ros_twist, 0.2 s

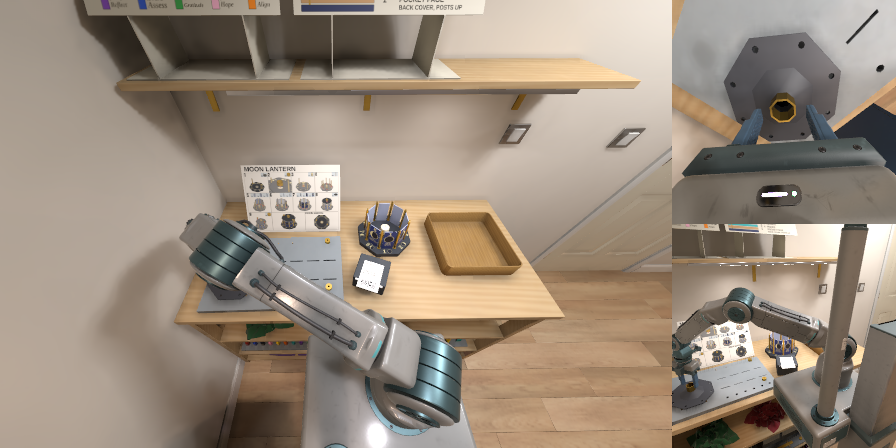R 424 530 92, 0 0 -100, -69 -72 0, 62. Base. Head -1 49. Camera 1 149 811, 66 -1 -75, -1 -100 0

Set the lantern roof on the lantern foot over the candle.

twist: {linear: {x: 0.005, y: -0.002, z: -0.078}, angular: {x: 0.00, y: 0.00, z: 0.00}}
gripper: {position: 0.062}
cmd_vel: {linear: {x: 0.000, y: 0.000}, angular: {z: 0.00}}
head: {pan: 0.00, tilt: 0.00}
